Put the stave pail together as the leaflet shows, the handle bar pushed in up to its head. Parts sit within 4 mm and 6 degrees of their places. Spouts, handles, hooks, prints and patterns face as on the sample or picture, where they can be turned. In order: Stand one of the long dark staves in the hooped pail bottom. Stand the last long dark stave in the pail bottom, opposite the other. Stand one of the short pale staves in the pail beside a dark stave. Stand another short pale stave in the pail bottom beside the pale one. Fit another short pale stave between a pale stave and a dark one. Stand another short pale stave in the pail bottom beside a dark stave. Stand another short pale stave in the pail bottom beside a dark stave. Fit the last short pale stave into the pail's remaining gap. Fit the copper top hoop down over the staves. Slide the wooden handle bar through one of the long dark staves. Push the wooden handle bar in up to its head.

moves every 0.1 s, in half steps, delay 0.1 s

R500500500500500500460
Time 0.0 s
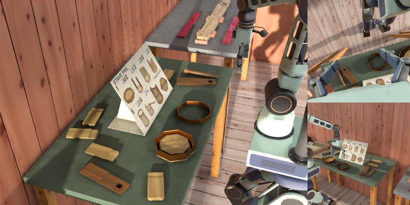C534 R591700609502600498461499408138e623600534

R494506513504498502460
R484512535510494502460
R476516553520484500460
R473512560531472494460
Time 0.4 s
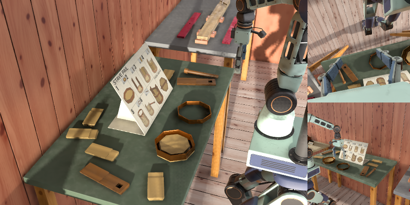C534 R588701614501600503465503406114e620600535

R474506556536464488464
R475502550534462483500
R475502546531460479500
R477500542528458477500
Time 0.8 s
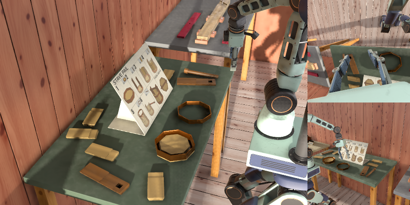C534 R583703625507596528492528404071e617599536

R476500538526458477500
R477502536523458473500
R478504534522458470500
R478504534518458471500
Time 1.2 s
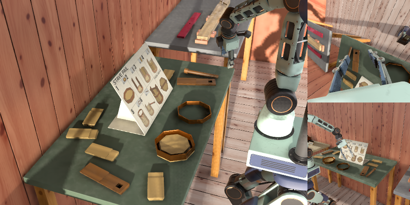C534 R578703634512587548529543414071e612599536

R481504533516458470500
R481506533513458471500
R480508530511456470500
R480508530512456468500
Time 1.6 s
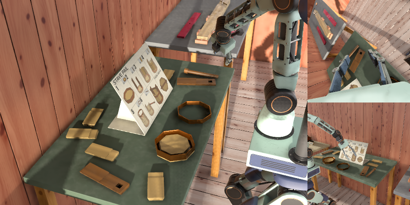C534 R574705641513578561564541435071e604599537

R481508529510456469500
R481510529507456470500
R481512529505456469500
R481512529503456469500
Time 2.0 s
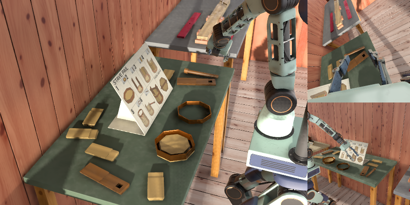C534 R569707647509571570589526463071e595600539

R481514527501454470500
R481516527500454471500
R483516528499454473500
R482516525498454475500
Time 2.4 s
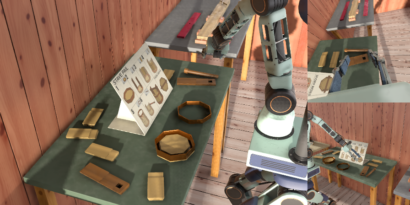C534 R565710653500570571600504496071e587602542

R485518524497456477500
R485520519495458478500
R485522518494458480500
R487520518494460484500e538502548
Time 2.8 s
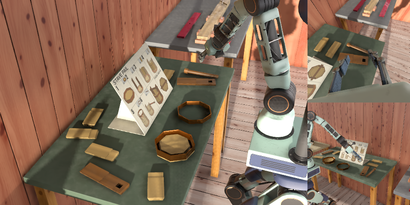C534 R562715658490573567595487529071e583604547

R489522519493460486500e544504553
R487524518491456485500e533508552
R485528518491454485500e522514554
R486532520489450486500
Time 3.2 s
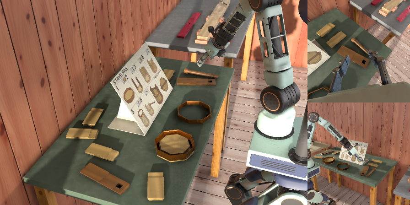C534 R559720662479579557578479559071e589605558

R487538518487448490500
R487542518485448493500
R490546517484450497500
R491550516480450500500
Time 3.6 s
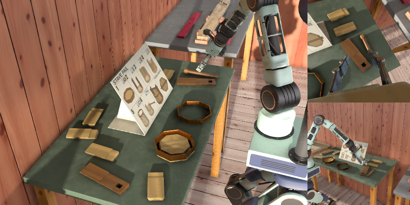C534 R556729666466586538548482586071e591611572

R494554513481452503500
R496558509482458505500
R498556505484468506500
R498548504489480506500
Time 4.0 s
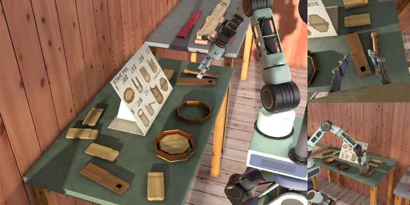C534 R555741669456589512517496598071e592623590

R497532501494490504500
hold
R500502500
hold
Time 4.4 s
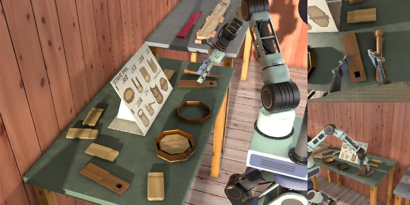C534 R554747669453588504510500600071e593630597

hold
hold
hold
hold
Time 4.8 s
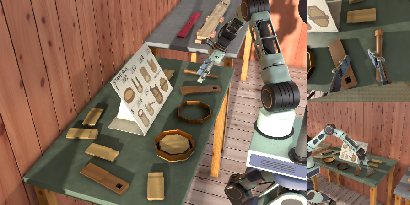C534 R554747669453588505510500599071e593630597

hold
R504494482500494504507
R507490459500488511500
R513490442499482517500
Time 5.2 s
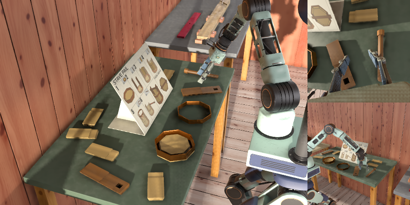C534 R555746666451587503507500600077e594630597

R512494435501480518500
R510500448500484515500
R507504466500488511500
R502508486499494506500
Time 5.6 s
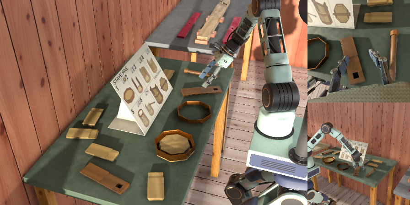C534 R557745654441581497495500600078e602626595

R500504496
hold
hold
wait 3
R503498484500496500500
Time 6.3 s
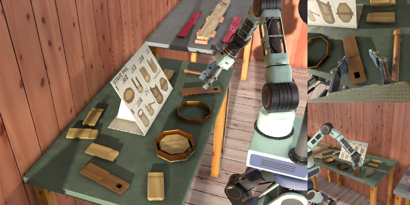C534 R557746653440580496493500600078e604627595

R503496469500494500500
R504498467500494500500
R504502476
R503504488498498499500
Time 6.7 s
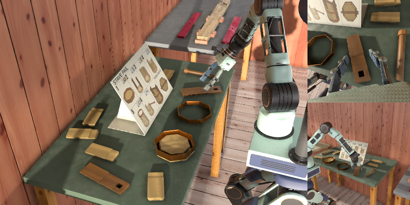C534 R558745648440580494490500599078e604625594

hold
hold
hold
hold
